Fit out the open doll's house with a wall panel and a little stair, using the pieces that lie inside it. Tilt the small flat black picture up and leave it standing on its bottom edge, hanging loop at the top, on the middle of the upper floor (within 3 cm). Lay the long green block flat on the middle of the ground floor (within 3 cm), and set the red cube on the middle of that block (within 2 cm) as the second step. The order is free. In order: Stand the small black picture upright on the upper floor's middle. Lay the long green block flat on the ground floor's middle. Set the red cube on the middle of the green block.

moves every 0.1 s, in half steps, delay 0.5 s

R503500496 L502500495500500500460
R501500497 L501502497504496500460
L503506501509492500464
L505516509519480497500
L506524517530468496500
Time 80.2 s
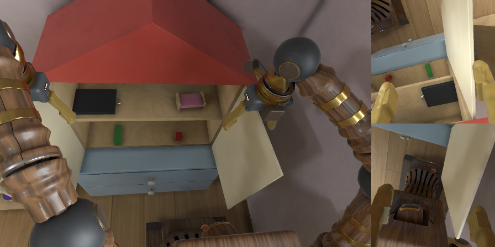C558 R555616320500600500600500509100e611591276 L438617316500600500400500491100e474589252

L508538525542456490500e547486492
L511546530553446485500e589484509
L511550535561438478500e611488525
L510554542571428468500e607496529
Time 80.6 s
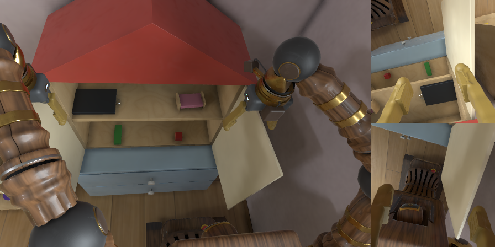C558 R555616320500600500600500509100e611591276 L438618316500600503401501488058e474589250

L507558546577426461500e583504527
L506562546577428452500e556508530
L506566546570438449500e529510539
L507570546565448447500e506514555
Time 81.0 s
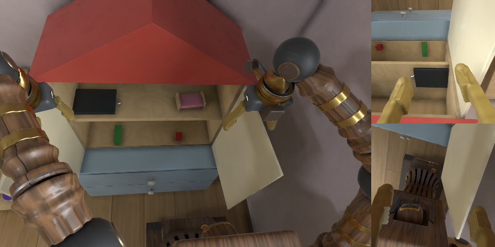C558 R555616320500600500600500509100e611591276 L440625321504596527407513464058e482585245

L507574546557458449500e490520572
L509574545550466452500e477526588
L508574543544474458500e465532596
L508574543539480462500e450536592
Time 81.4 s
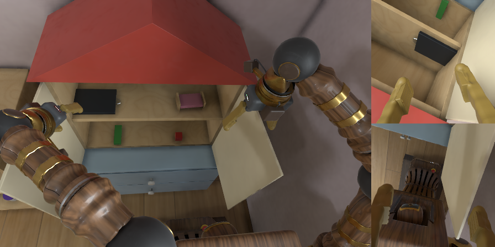C558 R555616320500600500600500509100e611591276 L442636330506574566436554445058e498584245

L507572541533484468500e439540587
L508568538529488472500e437542579
L508560534522492478500e443544574
L507550528516496483500
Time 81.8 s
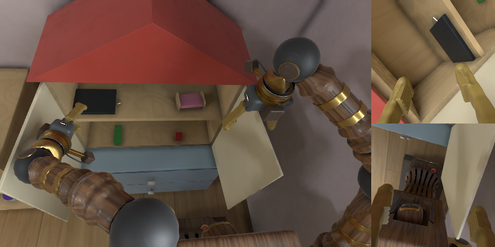C558 R555616320500600500600500509100e611591276 L443648338505547588469585457058e499586252

L505538520512498487500
L505526513509498491500
L504516507
hold
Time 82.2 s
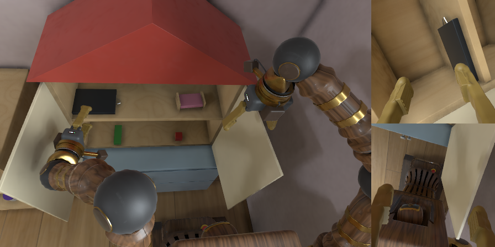C558 R555616320500600500600500509100e611591276 L445661346505528596490596472058e491591263

hold
hold
hold
hold
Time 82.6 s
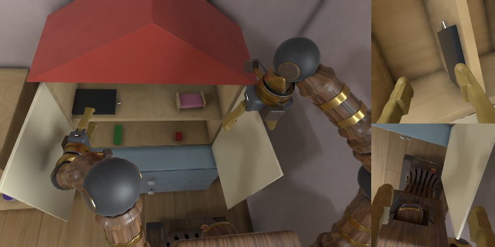C558 R555616320500600500600500509100e611592276 L446668350505521598498598479058e484595270

hold
L500496496
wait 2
L500498496
hold
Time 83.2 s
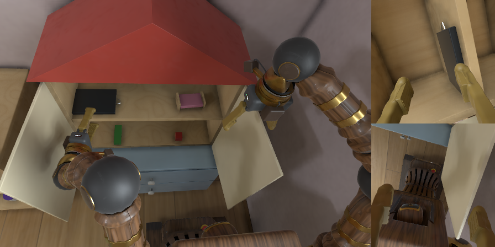C558 R555616320500600500600500509100e611592276 L446668350505521598499598479058e484596271

hold
L497508499500498500500
L494518501
L487540506500494500500
L484558513500490500500
L480574522500488500500
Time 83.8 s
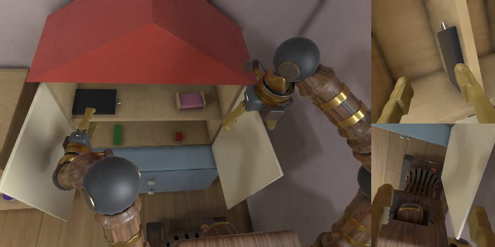C558 R555616320500600500600500509100e611592276 L446668350505521598499598479058e484596271

L479578533500488500500
L477566552500490500500
L481548570500492500500
L485528586
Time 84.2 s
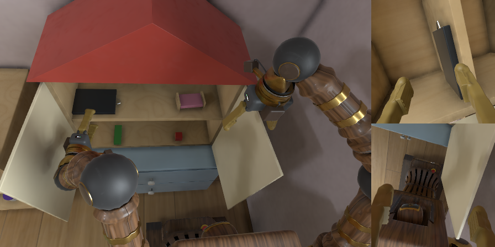C558 R555616320500600500600500509100e611592276 L445671350503521598499598479058e482597273

L490516590
L492512578
L496512558
L497512526
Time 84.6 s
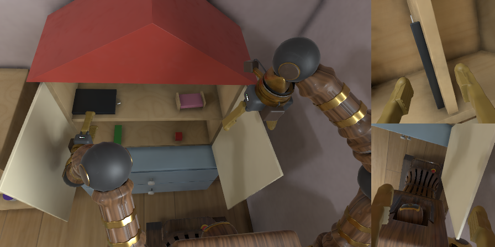C558 R555616320500600500600500509100e611591276 L441684356497521598501598479058e478606283

L500510496
L504508464e502514513
L507508443e503506505
L508508431
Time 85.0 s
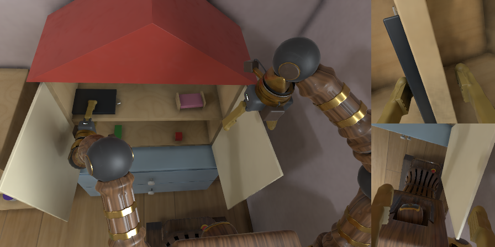C558 R555616320500600500600500509100e611591276 L439689373495521598501598479058e477614289

L508508431497500499500
L504506442
L503506458
L502506472
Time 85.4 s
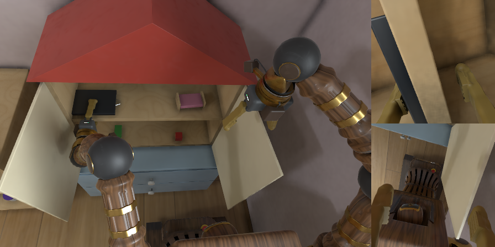C558 R555616320500600500600500509100e611591276 L439690372495520598501598480060e477616291

hold
L500506491
hold
hold
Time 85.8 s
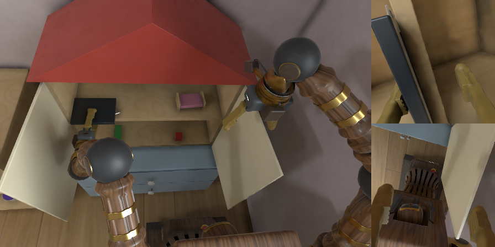C558 R555616320500600500600500509100e611591276 L440690363495520598501598480060e477613289

L499502494
L499498494
L499490489504500500500
L499480485511500499500
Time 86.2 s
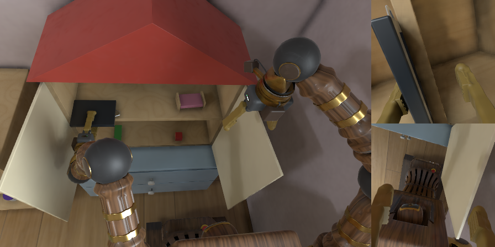C558 R555616320500600500600500509100e611591276 L440690361495520598501598480060e477612288

L499470480522502500500
L499466476530502503500
L497474477529502503500
L497482481521500503500
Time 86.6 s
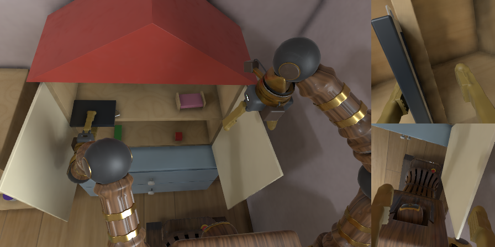C558 R555616320500600500600500509100e611591276 L440690361495520598501598480059e477612288

L499488489513500500500
hold
hold
L501498497500500500460
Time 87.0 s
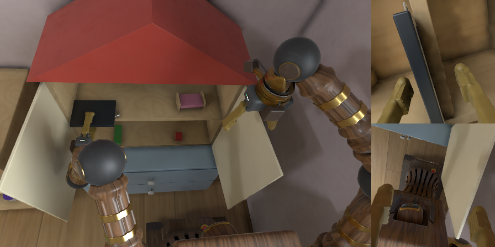C558 R555616320500600500600500509100e611591276 L440685358495508600501600492058e474612287

L501498497500500500460
L500498496500500500460
L500498496500500500464
hold
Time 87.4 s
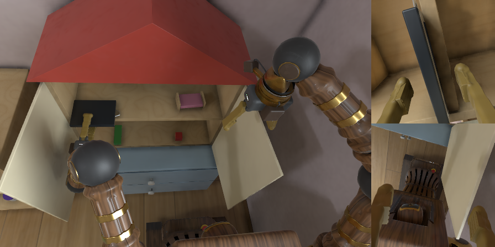C558 R555616320500600500600500509100e611591276 L440684356495500600501600500058e471614287

hold
hold
hold
L507494501501502497500
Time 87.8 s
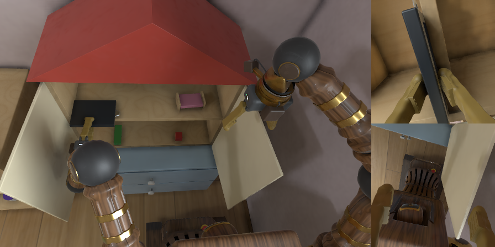C558 R555616320500600500600500509100e611591276 L440684356495500600501600500013e471614287

L513490504500504491500
L527482509502506481500
L538476512503510474500
L550472515504512464500
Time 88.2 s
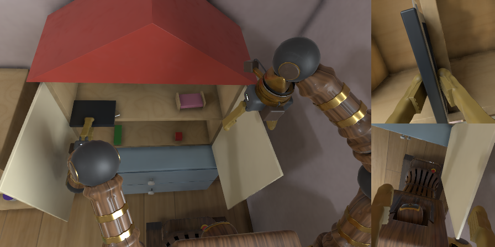C558 R555616320500600500600500509100e611591276 L440684356495500600501600500013e471614287

L557468520503514456500e500490491
L566466525501516448500e497490490
L571464529500518442500e492492488
L573466533500520437500e483498488
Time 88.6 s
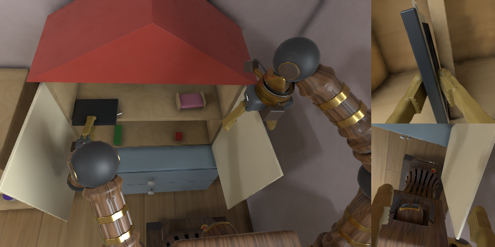C558 R555616320500600500600500509100e611591276 L443682357497500600507600500013e471612286

L573466535498522434500e478504491
L573466537494522431500
L570468541492522430500
L567470544490522431500
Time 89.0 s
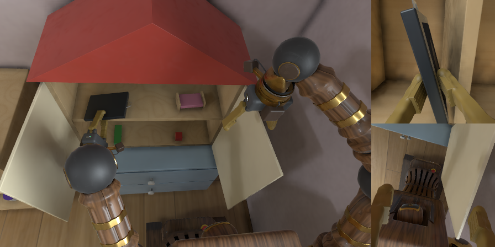C558 R555616320500600500600500509100e611591276 L451678360504499600529596500013e471608282

L564476546488522432500
L559480546487522435500
L555484546485520438500
L549488545485518443500e484542535
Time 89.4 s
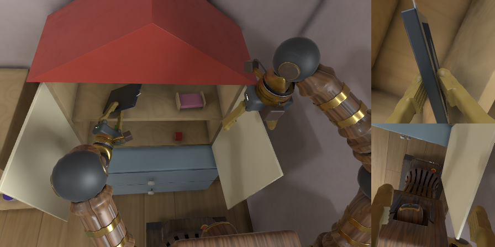C558 R555616320500600500600500509100e611591276 L465672368517497599567574491013e467606277

L546492542486516449500
L539496537487514457500
L531500531486512464500
L522500522489510474500
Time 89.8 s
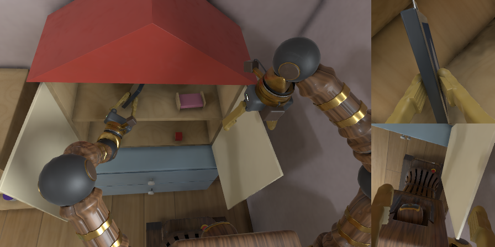C558 R555616320500600500600500509100e611591276 L475668375526495596587545478013e462608276

L516502514494506483500
L510504506497504490500
L504508500
L501510497
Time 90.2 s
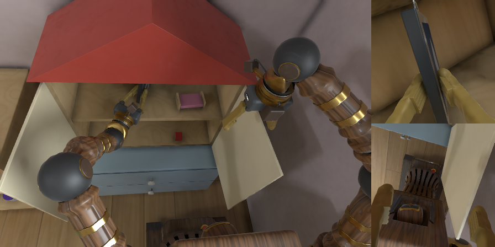C558 R555616320500600500600500509100e611591276 L484667384535494593593511466013e459612279

hold
L501502497
L501500497
hold
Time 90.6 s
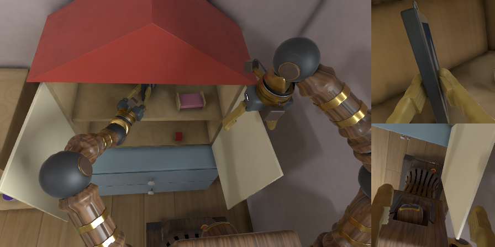C558 R555616320500600500600500509100e611591276 L486668387538495592592500462013e458615281

hold
L501500497500500500540
L501500497500500500540
L501500497500500500540
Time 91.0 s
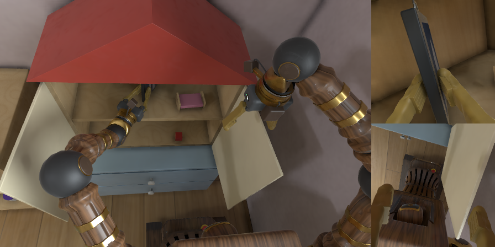C558 R555616320500600500600500509100e611591276 L487669387538495592592500462013e457616281

L501498497500500500530
hold
hold
L499498489
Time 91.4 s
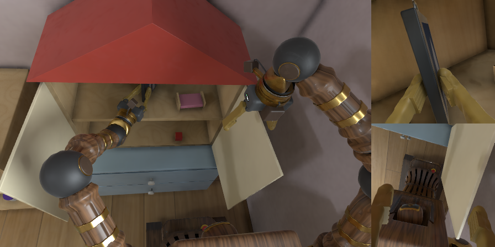C558 R555616320500600500600500509100e611591276 L487669387538495592592500462020e457616281

L494496479
L486496458
L474496435
L463500413495498503500e474484462
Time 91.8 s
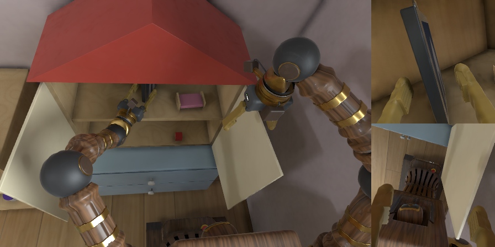C558 R555616320500600500600500509100e611591276 L487669387538495592592499462058e457616281

L456504399487496505500e477472446
L450514393478494509500e485464438
L445528391470490511500e491464437
L443550405466488513500e499474458
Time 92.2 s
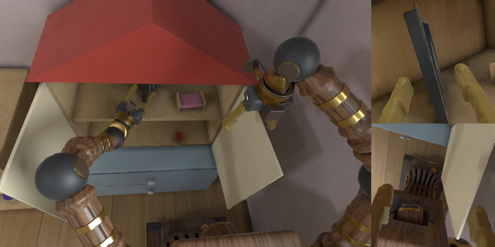C558 R555616320500600500600500509100e611591276 L485669383538495592592500462058e456615280

L445572427467484510500e504492491
L448598455471482508500e505518536
L452620480476480505500
L456636497479478504500
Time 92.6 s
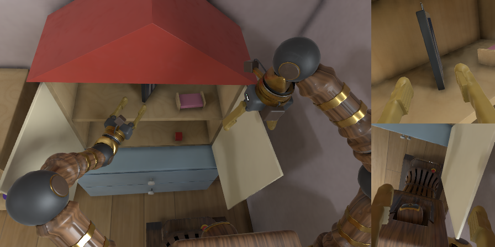C558 R555616320500600500600500509100e611591276 L479670369536502593593499464058e451609268

L458642506483476502500
L458644510484476504500
L460644509484476504500
L460638509484478504500
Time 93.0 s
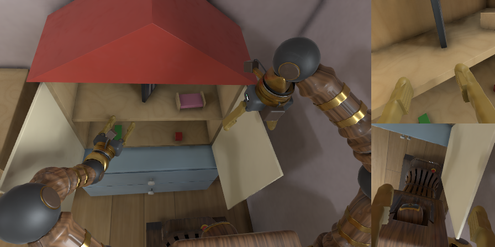C558 R555616320500600500600500509100e611591276 L468684355526523594596499473058e451605261

L465626506486480503500
L471602505487484502500
L479572504492488502500
L487540502494492501500
